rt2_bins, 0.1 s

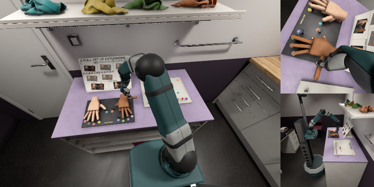R 536 160 105, -26 -54 -80, 35 72 -60, 0, tips 45 40 122, 21 50 122, 6 40 64. Base. Head -9 52. Camera 15 162 781, 61 -9 -78, -15 -99 0

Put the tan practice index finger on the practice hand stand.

0 121 136 128 128 129 149 255 128 128 128 128 128 128 128 128 128 128 128 128 128 128
